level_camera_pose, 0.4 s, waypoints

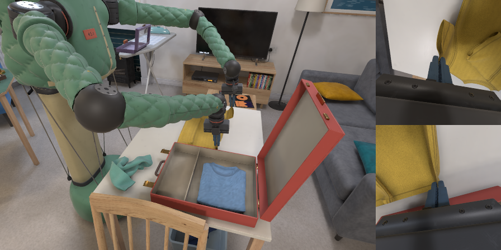R 159 627 768, 13 99 -3, 96 -13 -23, 3. L 273 574 1056, 15 99 -3, -96 15 23, 3. Base. Camera 668, 2 57 82, 100 -3 0
R540657442513599497596487477003 L568643514515599497404515523003 B500500500

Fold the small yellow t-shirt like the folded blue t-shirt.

R535654443525597494594474477003 L555636518527596493407528523003
